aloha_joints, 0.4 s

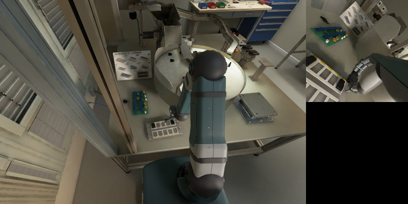R joints 4 39 137 -35 -7, 485 -18 141, 3 -8 -100, 100 3 3, 34, tips 15 22 124, 24 71 125, 7 72 125. Torso joints 724. Base. Camera 15 167 919, 62 -5 -79, -8 -100 0
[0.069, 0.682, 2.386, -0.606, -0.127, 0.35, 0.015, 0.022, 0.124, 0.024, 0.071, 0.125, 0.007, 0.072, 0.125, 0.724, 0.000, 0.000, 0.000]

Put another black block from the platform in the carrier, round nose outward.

[0.019, 0.958, 2.252, -0.750, -0.114, 0.20, 0.016, 0.031, 0.122, 0.024, 0.066, 0.124, 0.007, 0.068, 0.124, 0.724, 0.000, 0.000, 0.001]
